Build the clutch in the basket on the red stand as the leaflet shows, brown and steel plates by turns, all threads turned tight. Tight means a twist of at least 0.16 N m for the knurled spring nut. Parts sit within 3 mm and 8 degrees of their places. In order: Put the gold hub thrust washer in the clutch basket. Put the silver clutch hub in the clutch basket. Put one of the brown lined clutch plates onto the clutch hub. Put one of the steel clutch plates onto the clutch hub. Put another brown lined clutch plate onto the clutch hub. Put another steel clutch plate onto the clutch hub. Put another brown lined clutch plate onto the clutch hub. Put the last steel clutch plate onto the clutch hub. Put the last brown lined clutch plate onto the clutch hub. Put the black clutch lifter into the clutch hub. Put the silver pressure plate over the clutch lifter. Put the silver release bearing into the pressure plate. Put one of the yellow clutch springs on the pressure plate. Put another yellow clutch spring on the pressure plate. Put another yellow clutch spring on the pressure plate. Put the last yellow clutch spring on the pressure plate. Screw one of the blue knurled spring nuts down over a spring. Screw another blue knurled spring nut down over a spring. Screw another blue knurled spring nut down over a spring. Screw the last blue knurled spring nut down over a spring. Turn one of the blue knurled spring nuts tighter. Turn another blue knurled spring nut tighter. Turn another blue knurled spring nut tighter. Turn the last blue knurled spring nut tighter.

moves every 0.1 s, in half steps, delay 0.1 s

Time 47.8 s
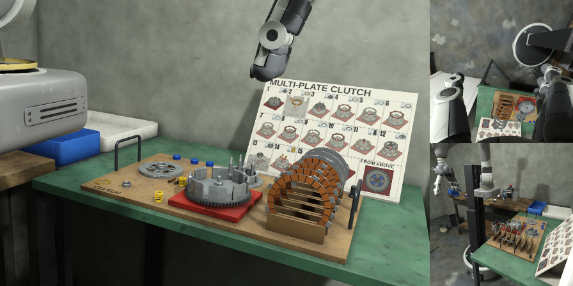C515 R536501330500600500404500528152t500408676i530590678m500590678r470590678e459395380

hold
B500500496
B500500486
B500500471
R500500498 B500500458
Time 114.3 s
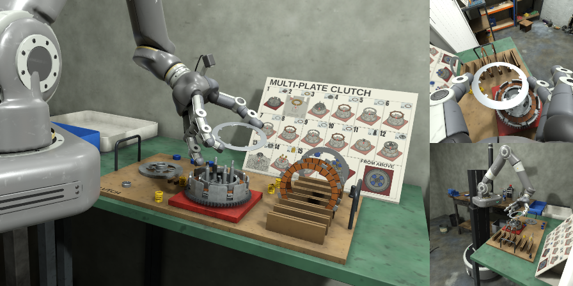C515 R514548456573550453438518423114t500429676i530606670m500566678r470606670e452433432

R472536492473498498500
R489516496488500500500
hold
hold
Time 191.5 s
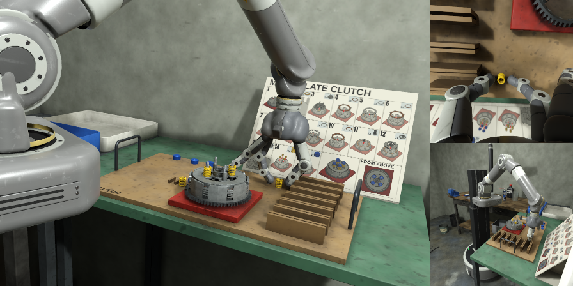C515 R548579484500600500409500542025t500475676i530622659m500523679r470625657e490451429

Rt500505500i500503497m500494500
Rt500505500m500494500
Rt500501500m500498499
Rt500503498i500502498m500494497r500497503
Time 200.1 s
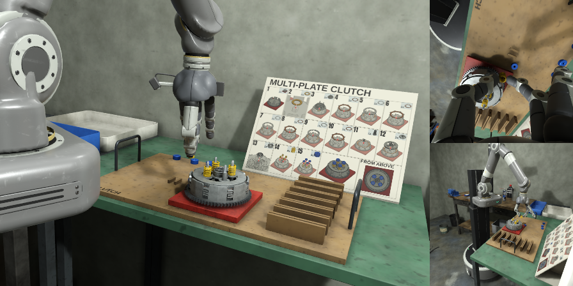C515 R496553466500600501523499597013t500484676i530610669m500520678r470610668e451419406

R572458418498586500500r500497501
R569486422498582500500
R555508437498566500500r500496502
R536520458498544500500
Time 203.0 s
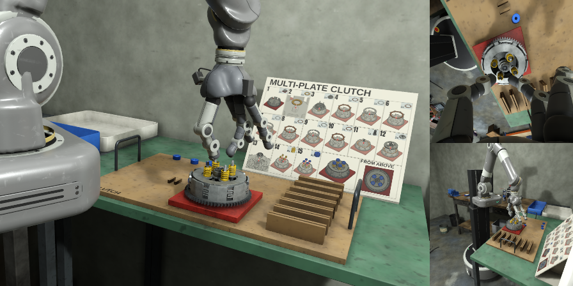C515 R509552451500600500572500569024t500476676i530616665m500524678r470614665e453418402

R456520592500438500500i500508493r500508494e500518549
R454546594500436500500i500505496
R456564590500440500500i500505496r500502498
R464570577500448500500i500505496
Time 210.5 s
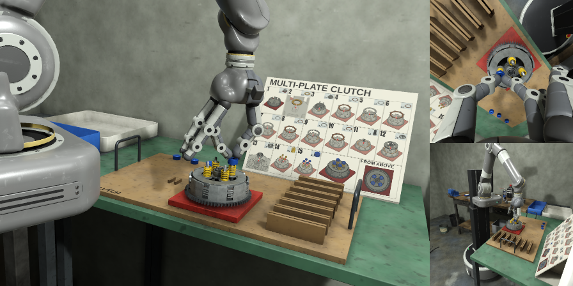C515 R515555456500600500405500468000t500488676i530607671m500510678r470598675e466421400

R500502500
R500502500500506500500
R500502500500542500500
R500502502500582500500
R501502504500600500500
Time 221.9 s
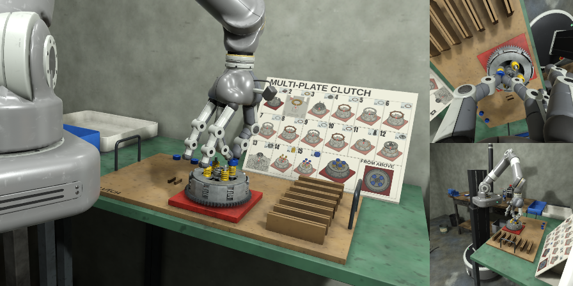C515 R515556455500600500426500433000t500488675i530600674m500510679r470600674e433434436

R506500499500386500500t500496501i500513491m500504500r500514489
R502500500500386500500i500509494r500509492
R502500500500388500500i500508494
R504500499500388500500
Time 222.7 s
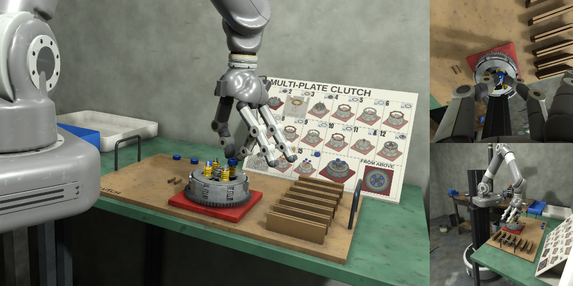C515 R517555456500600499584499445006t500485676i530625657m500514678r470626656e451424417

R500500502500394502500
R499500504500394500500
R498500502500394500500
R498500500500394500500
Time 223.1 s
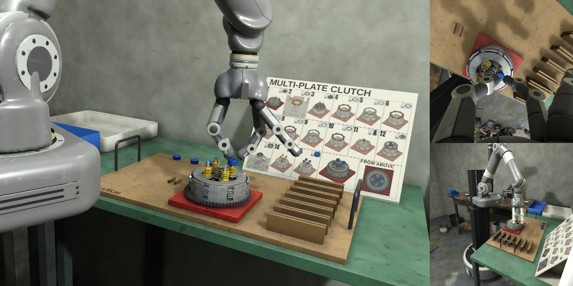C515 R517555456500600500597500525006t500485676i530625657m500514678r470625657e455422413

R498500502500394500500
R498500502500394500500e511498490
R498500502500394500500
R496500501500394500500
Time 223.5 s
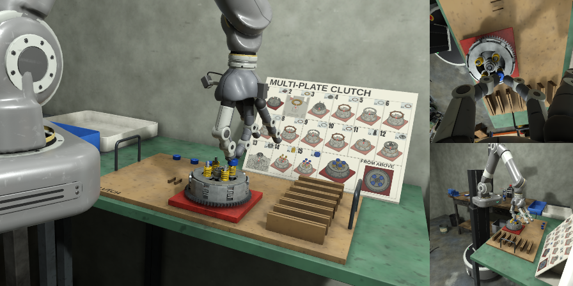C515 R517555457500600500557500582006t500485676i530625657m500514678r470625657e458422410

R498500498498394500500
R498500498498394500500
R496500501500394502500
R496500499500396502500
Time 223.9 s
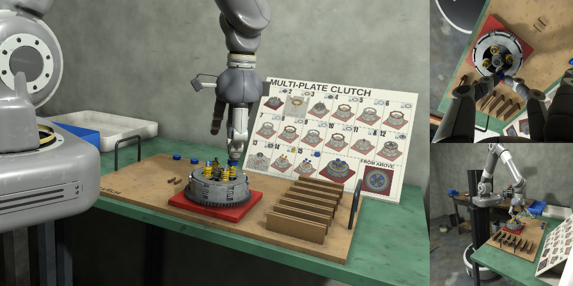C515 R516555457500600500479501598006t500485676i530625657m500514678r470625657e461421407

R498500498500396500500
R498500498500398500500
R500500498500400500500
R499500496500400500500
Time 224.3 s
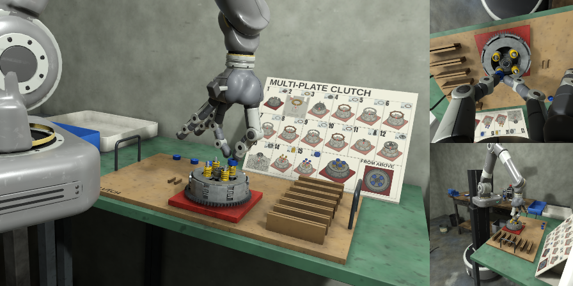C515 R515555456500600500410500545006t500485676i530625657m500514678r470625657e464421403

R499502496500398500500
R500504498500400500500e509502494
R500504498500434500500
R500502500500476500500
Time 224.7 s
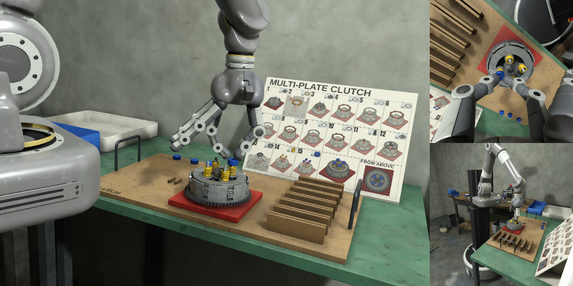C515 R515556456500600500402500478006t500485676i530625657m500514678r470625657e466421401

R500502500
hold
Rt500502500m500498500
Rt500505500m500496500
Rm500496500
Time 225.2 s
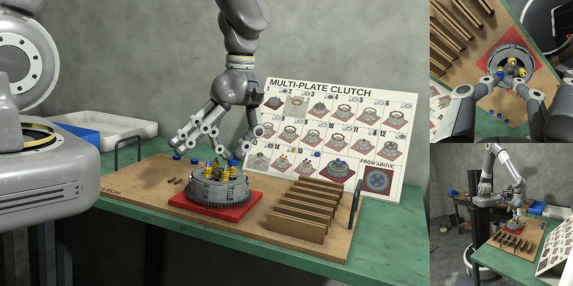C515 R516556456500600500405500468005t500485676i530625657m500513678r470625657e466421401

Rt500505500m500495500
Rt500502499m500498499
Rt500504498i500498501m500493497r500498502
Rt500507496i500494505m500488494r500494505
Rt500509496i500492506m500485493r500491508
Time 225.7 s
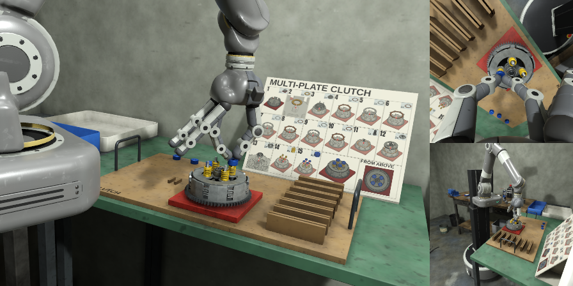C515 R516556456501600500405500468000t500488676i530622659m500511678r470623659e466421401

R498502500500502502500i500492506r500492507
R498502500500534502500i500492506r500492506
R498502502500576500500i500492505r500492506
R498502502500600500500i500492505r500493505
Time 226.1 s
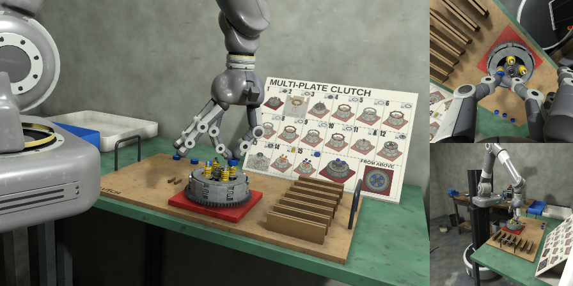C515 R516556456500600500401500486000t500488676i530614665m500510678r470613667e466421401

R498502502500604500500i500492505
R501502504500604500500i500492505
R501502504500602502500i500492505
R500502502500602502500i500492504
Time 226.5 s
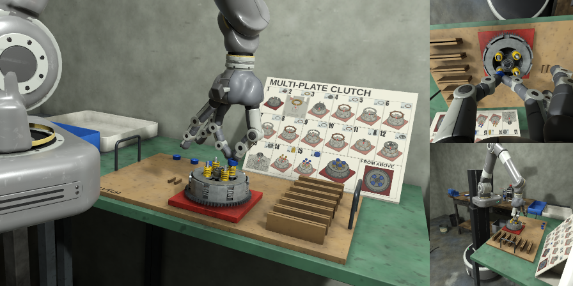C515 R516556456501600500420501560000t500488676i530604671m500510678r470606671e463421404

R500502502500606500500i500491504
R500502502500608500500
R502502502500608500500
R502502502500608500500e483504521
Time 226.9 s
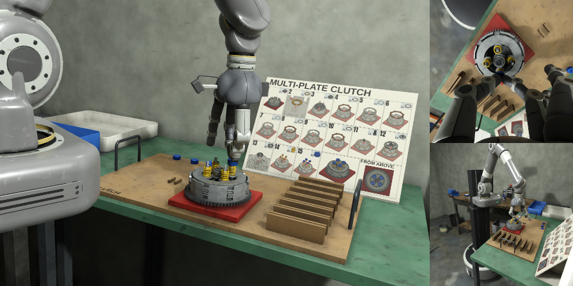C515 R516556457500600500487501599000t500488676i530595675m500510678r470606671e461422407

R502502502502608500500
R502502500502608500500
R502502500502608500500
R502502500500608500500
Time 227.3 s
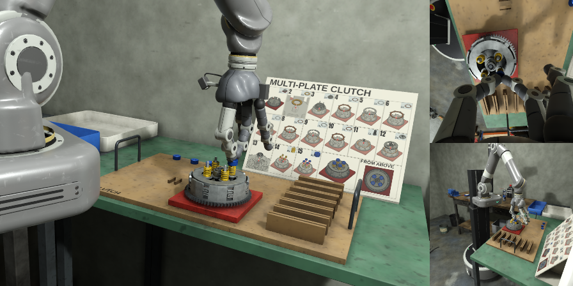C515 R517556456500600500564500577000t500488676i530595676m500510678r470606671e458422410

R502502500500606500500
R502502500502608500500
R502502500502610498500e475506524
R500502500500612498500
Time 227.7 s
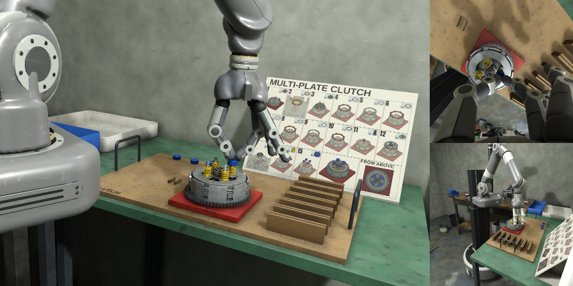C515 R517556456499600500600501506000t500488676i530595676m500510678r470606671e455423414

R500502500500612498500
R500502498502612498500
R500502498502612498500
R500502500500614500500
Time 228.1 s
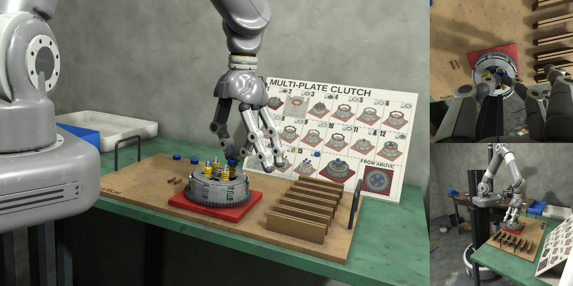C515 R516556455500600500570500429000t500488676i530595676m500510678r470606671e449424419

R500502500500614500500
R500500500500614498500e462522540
R498500500500614498500
R498500502500612500500
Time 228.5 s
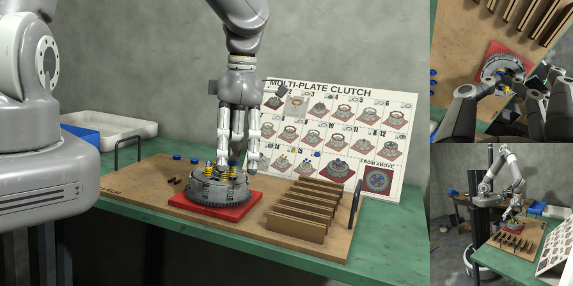C515 R516556455500600500491500400000t500488676i530595676m500510678r470606671e442428426

R498500502500612500500
R498500502500610500500
R498500502500578498500
R500500502500532498500
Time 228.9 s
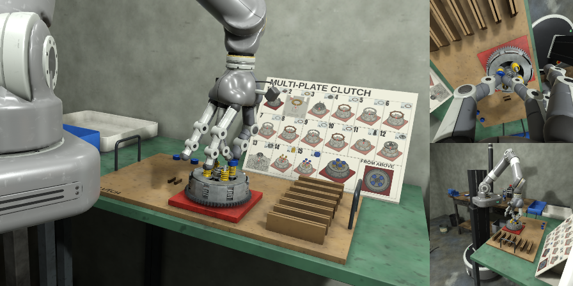C515 R515556455500600500418500442000t500488676i530595676m500510678r470606671e432436438

hold
hold
R502498500i500501500m500486493r500503498
R502496500500492500500t500505498i500510496m500491496r500505496
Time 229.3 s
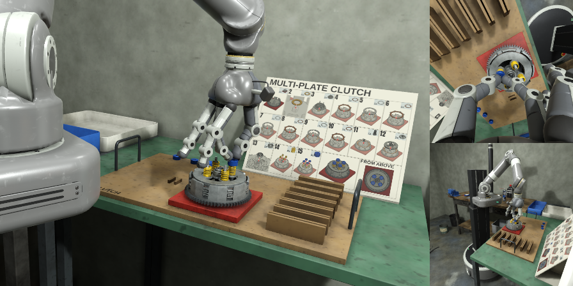C515 R515556455500600499417500445000t500488676i530595676m500510678r470606671e431437439

R502496500500452500500t500499500i500522488m500499499r500514490
R504498497500410500500t500496500i500522486m500503500r500512491
R504498497500390500500i500520485r500512491
R504500497500388500500i500512490m500503500r500506495
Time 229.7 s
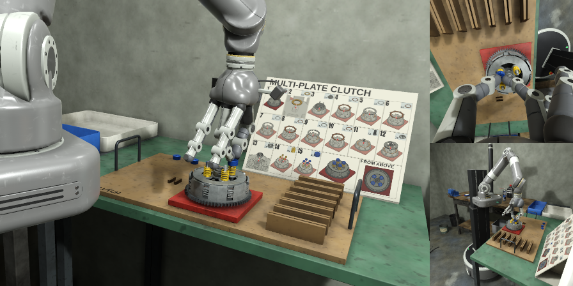C515 R516556455500600500450500413002t500487675i530615665m500512678r470615665e435433434

R502500500500388500500r500505496
R502500500500388500500r500505496
R504500499498388500500m500499500r500508493
R504500501498390500500m500499500r500505496
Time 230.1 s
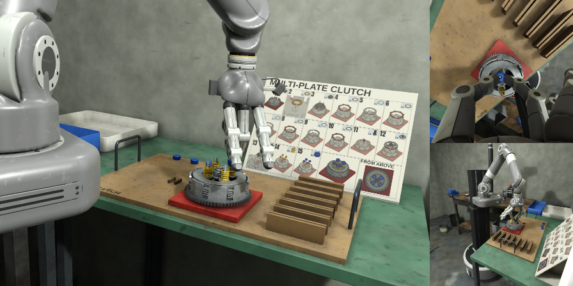C515 R517556455500600500544499410006t500484676i530624657m500514678r470621660e446426422

R503500504500390502500r500504496
R500500502500388502500
R500500502500388500500r500501499
R501500504500390500500
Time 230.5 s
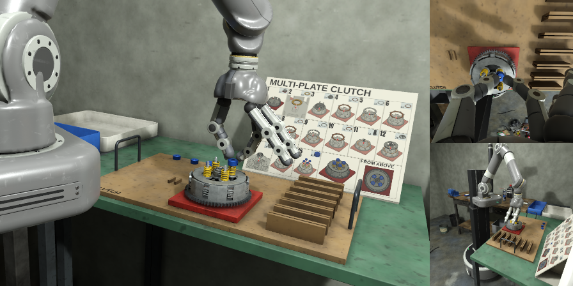C515 R517556456500600500593500464006t500484676i530624657m500513678r470624657e451424418

R500500502500390500500
R500500502500392500500
R498500502500394500500e512496488
R498500502500394500500
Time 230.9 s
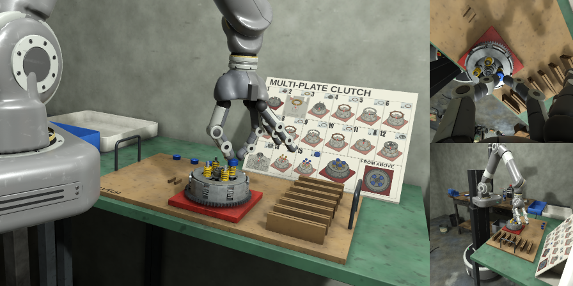C515 R517556456500600500589500546006t500484676i530624657m500513678r470625657e456423413

R496500503498394500500
R498500500498396500500
R498500500500394502500
R496500501500394502500
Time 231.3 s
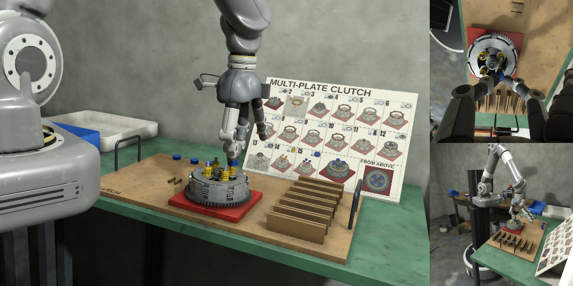C515 R517556457500600500528500596006t500484676i530624657m500513678r470625657e458422410

R496500499500394500500
R496500499500394500500
R498500498500396500500
R500500498500398500500
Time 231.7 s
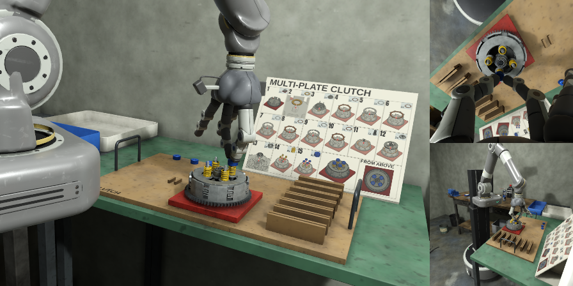C515 R516556457500600500448500586006t500484676i530624657m500513678r470625657e462421406

R498500498500398500500
R498500498500398500500e507500491
R499500496500400500500
R499502496500398500500
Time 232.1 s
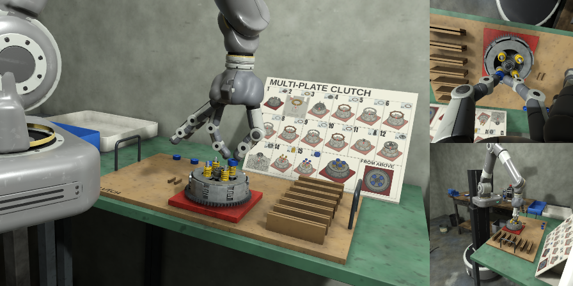C515 R515556456500600500403500524006t500484676i530624657m500513678r470625657e464421403

R501504496500404500500
R500504498500438500500
R498502500500478500500
hold
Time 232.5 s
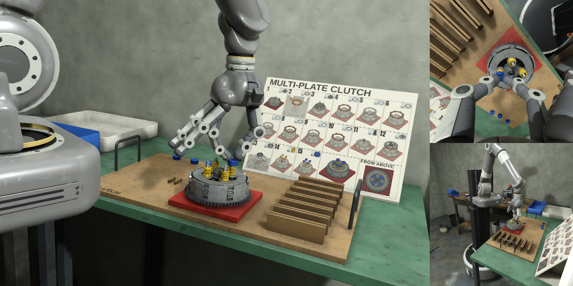C515 R516556455500600500405500468005t500485675i530624657m500513678r470625657e466421400

Rt500499501
Rt500502501m500497500
Rt500504500m500495500
hold
Rt500505500m500495500
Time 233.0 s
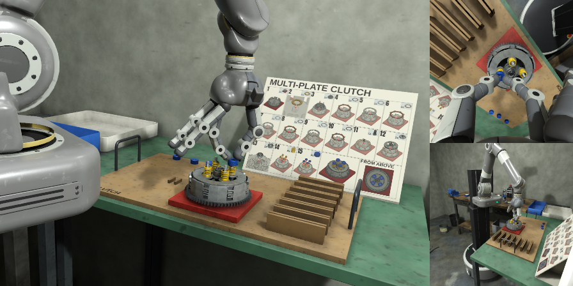C515 R515556456501600500405501468003t500485676i530624657m500511678r470625657e466421400

Rt500503500m500499500
Rt500503498i500499501m500494497r500498501
Rt500507497i500494505m500488495r500494505
Rt500509496i500493506m500484493r500493506
R500504500498506502500i500492506r500492506
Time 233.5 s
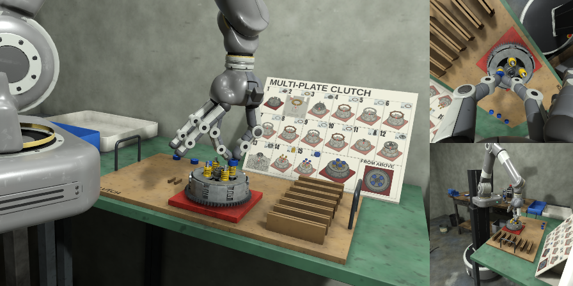C515 R515556456501600500405501468000t500487676i530622659m500510678r470621660e466421400

R500504502500540502500i500492506r500492506
R500504502500580500500i500492506r500492506
R499504504500600500500i500492505r500492505
R501504504500604500500i500492505r500492505
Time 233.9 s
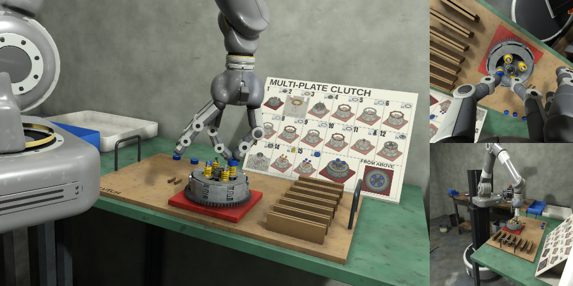C515 R515556456500600500401500516000t500487676i530611667m500509678r470611668e465421402

R501504504500604500500i500492505m500485493r500492505
R500504502500604500500i500492505r500492505
R502504502500606500500i500492505r500492505
R502504502500608502500i500491504r500493503e485504523
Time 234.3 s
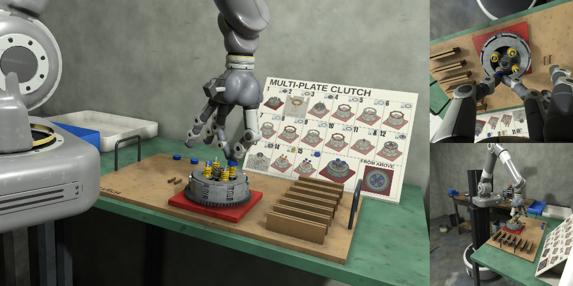C515 R516556457501600500434501575000t500487676i530603672m500509678r470602673e463421404

R502504502500608502500
R502504502500610500500
R502504500500610500500i500498501r500498501
R502504500500610500500
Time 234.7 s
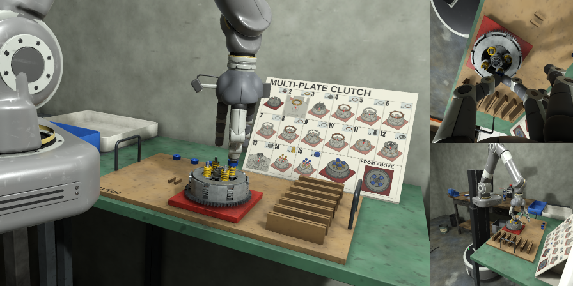C515 R517556457500600500519500598000t500487676i530595676m500509678r470596675e459422409

R502504500500610500500
R502504500502610500500
R502504498502608500500
R502504498500608500500
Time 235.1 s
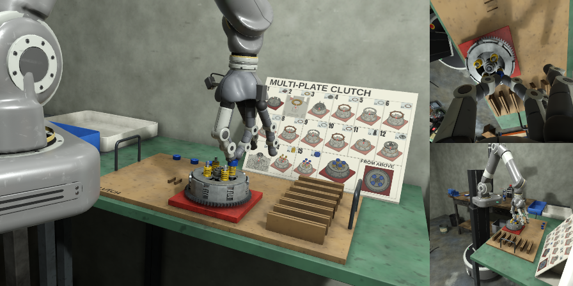C515 R517556456500600500579500561000t500487676i530594676m500509678r470595676e457423412

R500504498500610498500
R500504498500612498500e475506524
R500504498502614500500
R500504500502614500500
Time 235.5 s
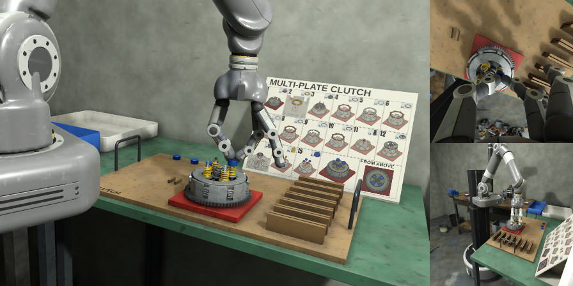C515 R517556455500600500596500473000t500487676i530594676m500510678r470595676e452424417

R498502500500614500500
R498502500500614498500e467512536
R498502500500616498500
R498502500500614500500
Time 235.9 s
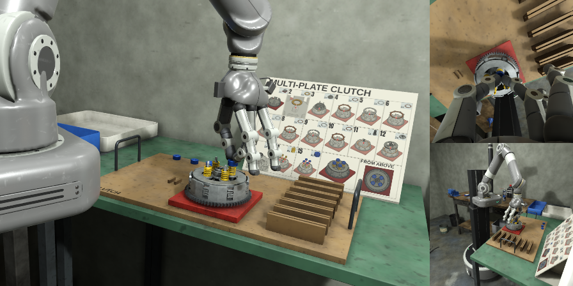C515 R516556455500600500552500414000t500487676i530594676m500510678r470595676e447425421

R498502500500614500500
R498502502500614500500
R498502502500616498500
R499502504500616498500
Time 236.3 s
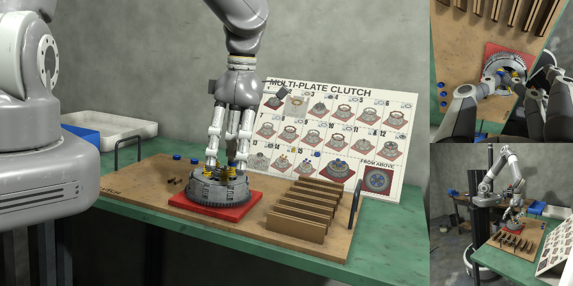C515 R516556455499600500469500405000t500487676i530594676m500510678r470595676e440429429

R499500504500612500500
R501500504502576500500
R500500502502530500500
hold
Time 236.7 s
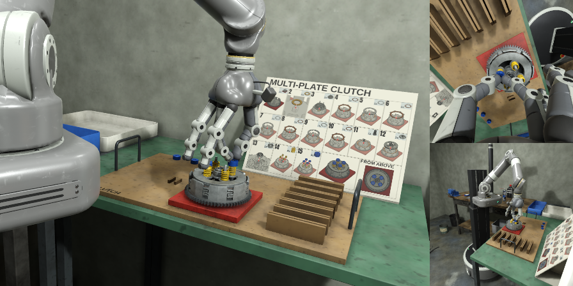C515 R515556455500600500418500443000t500487676i530594676m500510678r470595676e432437439

R502502502
Rt500509496
R500500502t500506497i500506497m500488494r500505497
Rt500500498i500519490m500498497r500517491
Rt500495500i500520489m500506499r500524485
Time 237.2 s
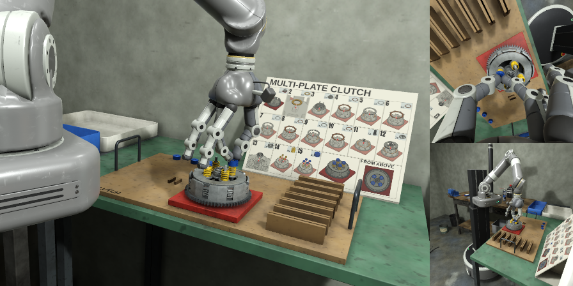C515 R515556455500600500417500444000t500487676i530595676m500510678r470596676e432437439

R502498502t500493500i500521487m500507500r500520487
R500488502i500514489m500508501r500515488
R499478504500496500500i500511491m500504501r500509493
R495474521500480498500i500506495
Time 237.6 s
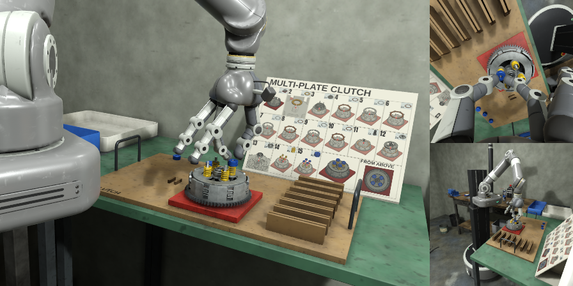C515 R515555456500600500417500444012t500482676i530620661m500517678r470621660e431436438

R494476539500460498500
R490484564498436500500
R487494583498418500500
R485502596500406500500
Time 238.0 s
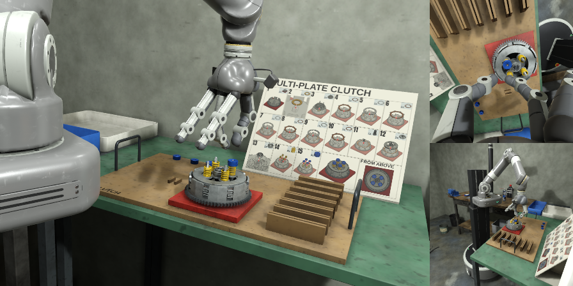C515 R514550464500600500437500422014t500481676i530625657m500518678r470625657e432434436

R481502600500402502500
R481502600500402500500
R484506602502400500500
R484524602502400500500
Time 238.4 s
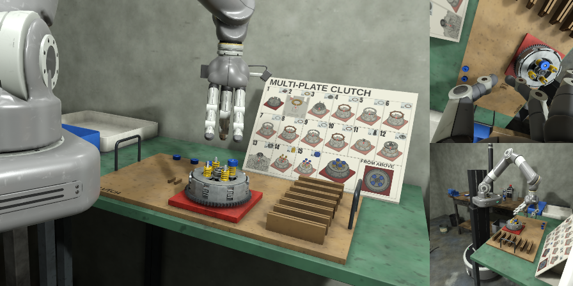C515 R510551489500600499516499401014t500480676i530625657m500518678r470625657e439437439

R483546600500402500500
R484564592500408500500
R485572581502418502500
R489560558502440502500
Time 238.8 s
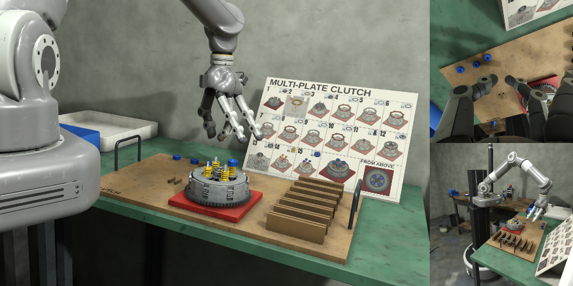C515 R507560508500600498572499431014t500480676i530625657m500518678r470625657e445445446

R495542535502464500500
R499522516504484499500
R499506504502496500500
hold
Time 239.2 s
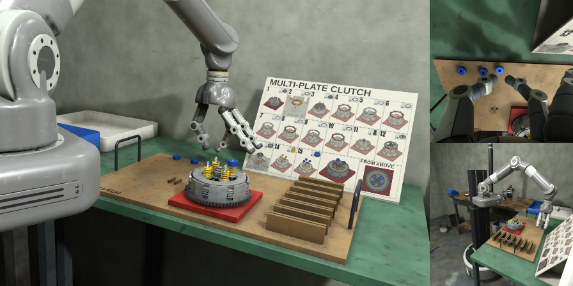C515 R505569517500600499591500458014t500480676i530625657m500518678r470625657e449452451

hold
hold
hold
hold
R500510498
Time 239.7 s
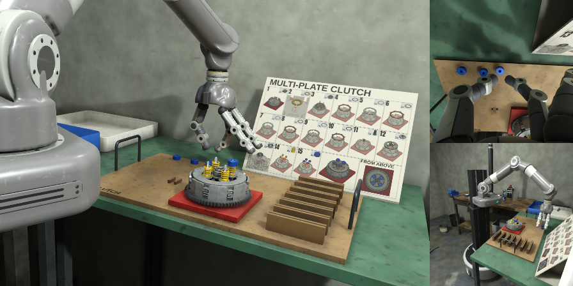C515 R505569517500600500591500458014t500480676i530625657m500518678r470625657e449452451

R502520498502500502500
R502530498
R502534500
R500530500
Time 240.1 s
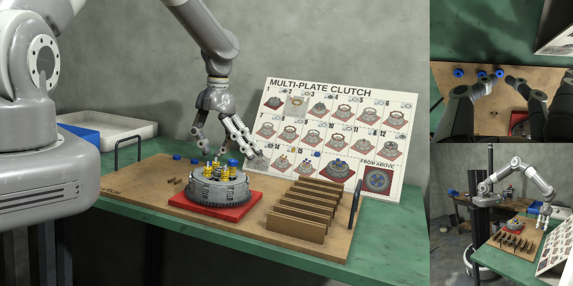C515 R505574517499600500591501458014t500480676i530625657m500518678r470625657e450453452

R498518500
R500508498
hold
hold
